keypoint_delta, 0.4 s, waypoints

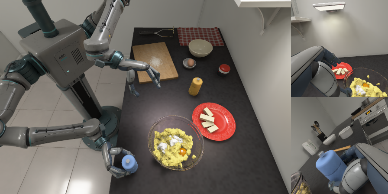R -80 655 114, 95 25 -19, -20 0 -98, 46, tips 16 15 122, 22 76 123, 4 77 123, -13 77 120, -28 71 108. L -2 430 327, 36 76 -54, -93 26 -24, 68, tips 15 -6 122, 21 -89 123, 4 -89 123, -12 -90 120, -28 -90 104. Camera 714, -2 83 56, 100 2 0

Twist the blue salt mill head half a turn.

R500511500500500505498500496t500498500i500502500m500503500r500502500l500502500 L500500500495501499504499501t500501500i500499500m500500500r500500500l500501501
